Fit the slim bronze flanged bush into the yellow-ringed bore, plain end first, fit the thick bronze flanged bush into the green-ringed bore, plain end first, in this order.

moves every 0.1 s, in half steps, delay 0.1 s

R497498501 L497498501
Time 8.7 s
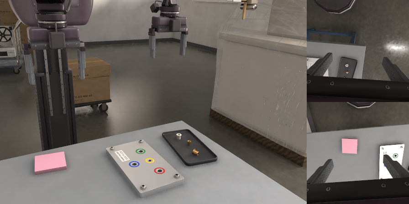C521 R441553419500600500587500549110e370464425 L513549488500600500587500549110e523449556

hold
L502498501498500499500
L509498499494500498500
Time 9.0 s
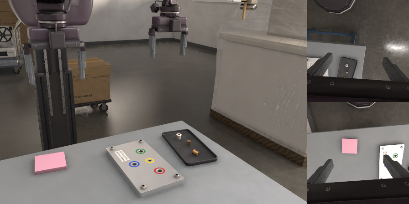C521 R441553419500600500587500549110e370464425 L514549488500600500587500549110e523449557

L515500500489500495500e508522523
L522500500486500496500e510532532
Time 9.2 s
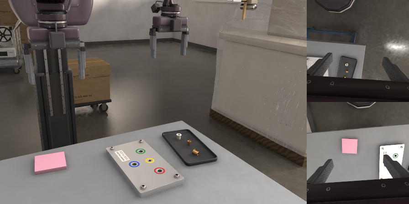C521 R441553419500600500587500549110e370464425 L515549488501600497587501549110e523452560

L529502499484500496500e510538537
L535502500482498492500e509546545
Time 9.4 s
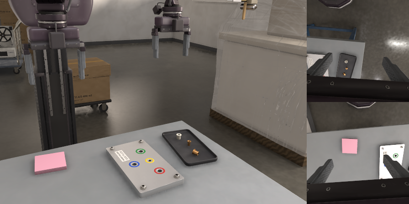C521 R441553419500600500587500549110e370464425 L518549487502600492587502549110e525456565

L537504500480498490500e507554551
L534506501479498489500e502560551
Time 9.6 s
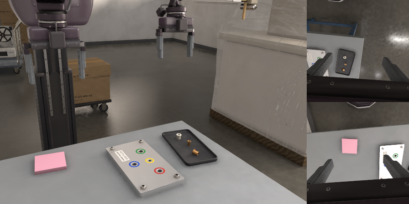C521 R441553419500600500587500549110e370464425 L522549487505599484587503549110e525463571

L533508503479498489500e498566551
L533508505481496488500e495576552
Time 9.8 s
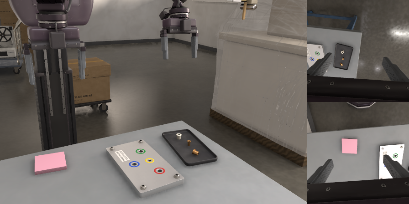C521 R441553419500600500587500549110e370464425 L527550487509597476587504550110e525471578

L529510503483496489500
L524514504483496489500
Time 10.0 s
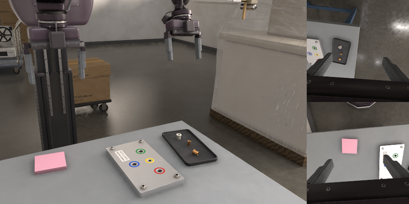C521 R441553419500600500587500549110e370464425 L530552488514594470586504550110e524480583

L520514504486496487500
L516514504488496488500e478576526
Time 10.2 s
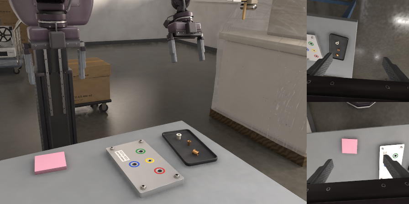C521 R441553419500600500587500549110e370464425 L533554488518592464586503551110e522489587

L509514504489496489500e476576520
L504512502490496492500e477564514
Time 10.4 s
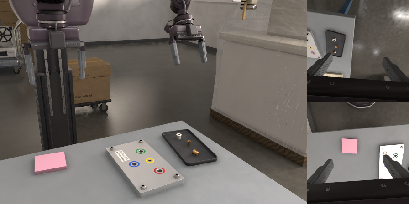C521 R441553419500600500587500549110e370464425 L535555488522589461585502553110e519499590

L502510501492496492500e478554510
L500510500494498493500e481546505
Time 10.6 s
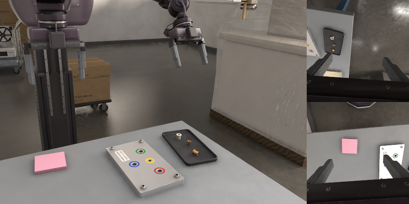C521 R441553419500600500587500549110e370464425 L536557488525587458584501554110e516505591

L497508501498498495500e487534499
L497504501499498497500e493522497
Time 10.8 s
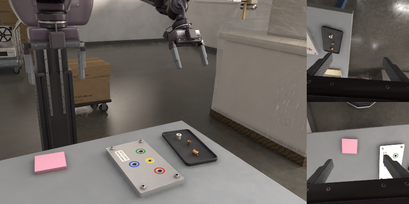C521 R441553419500600500587500549110e370464425 L536558488528586457584500554110e514510591

hold
L497498501498500499500
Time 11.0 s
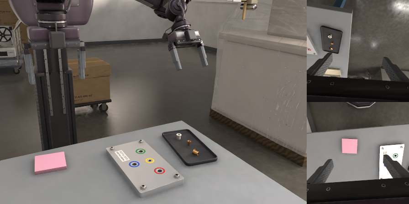C521 R441553419500600500587500549110e370464425 L536559488528586457584500555110e513511591

hold
hold
